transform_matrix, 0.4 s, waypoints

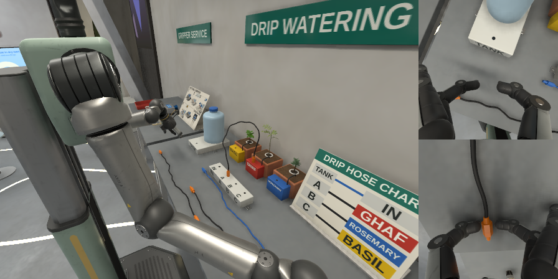R 363 -614 800, 0 -3 -100, 100 1 0, 22, tips 0 -21 128, 23 102 129, 0 19 130, -23 103 129. L 400 326 940, 43 13 -89, 29 -96 1, 28, tips 0 23 129, 23 -103 129, 0 -22 130, -23 -102 129. Base. Camera 115 -714 1452, 38 80 -46, 90 -44 -3
right matrix: -0.012 1.000 0.004 0.363 0.999 0.012 -0.032 -0.614 -0.032 0.003 -0.999 0.800; gripper: 0.022; thumb: 0.000 -0.021 0.128; index: 0.023 0.102 0.129; middle: 0.000 0.019 0.130; ring: -0.023 0.103 0.129
left matrix: 0.853 0.291 0.433 0.400 0.262 -0.957 0.127 0.326 0.451 0.005 -0.892 0.940; gripper: 0.028; thumb: 0.000 0.023 0.129; index: 0.023 -0.103 0.129; middle: 0.000 -0.022 0.130; ring: -0.023 -0.102 0.129
base: 0.000 0.000 0.000

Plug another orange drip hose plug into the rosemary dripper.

right matrix: -0.013 1.000 0.000 0.362 1.000 0.013 -0.023 -0.613 -0.023 0.000 -1.000 0.798; gripper: 0.012; thumb: 0.000 -0.017 0.129; index: 0.023 0.103 0.129; middle: 0.000 0.013 0.131
left matrix: 0.853 0.291 0.433 0.400 0.262 -0.957 0.128 0.326 0.451 0.004 -0.892 0.940; thumb: 0.000 0.023 0.128
